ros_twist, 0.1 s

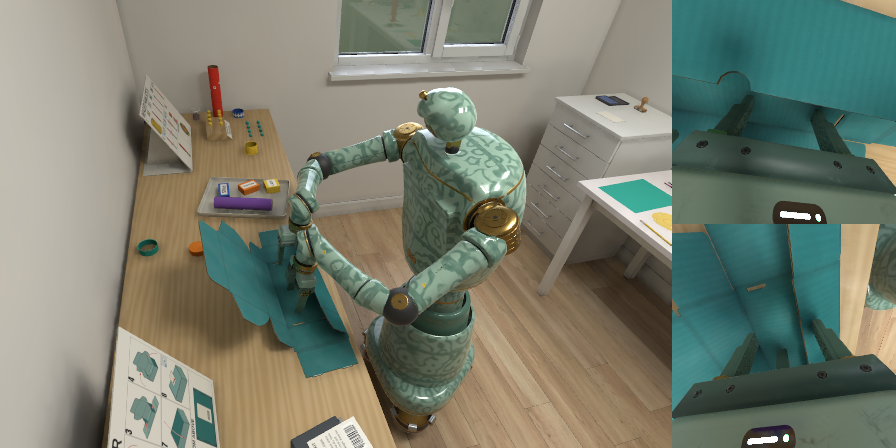R 541 -58 62, 13 0 -99, -99 1 -13, 76. L 568 54 17, 21 0 -98, 0 100 0, 79. Base. Camera 792 872 972, -30 -72 -62, -94 33 6

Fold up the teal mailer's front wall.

right_twist: {linear: {x: -0.080, y: 0.004, z: 0.053}, angular: {x: 0.00, y: 0.00, z: 0.00}}
right_gripper: {position: 0.075}
left_twist: {linear: {x: 0.000, y: 0.000, z: 0.000}, angular: {x: 0.00, y: 0.00, z: 0.00}}
left_gripper: {position: 0.080}
cmd_vel: {linear: {x: 0.000, y: 0.000}, angular: {z: 0.00}}
